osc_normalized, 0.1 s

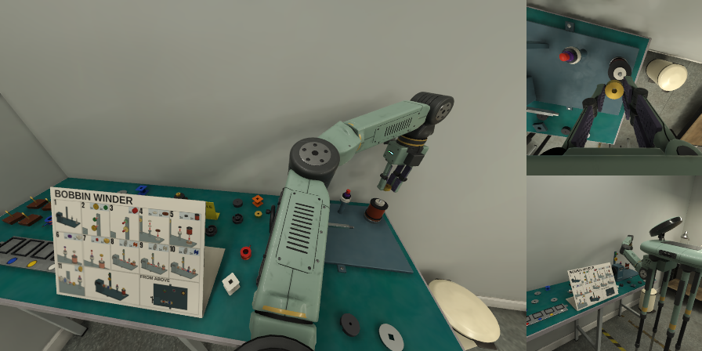R 756 -336 187, -1 1 -100, 22 -97 -1, 28. Base. Camera 243 12 554, 80 11 -58, 14 -99 0

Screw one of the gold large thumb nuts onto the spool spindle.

[0.001, -0.006, -0.004, 0.000, 0.000, 0.000, 0.69, 0.000, 0.000, 0.000]
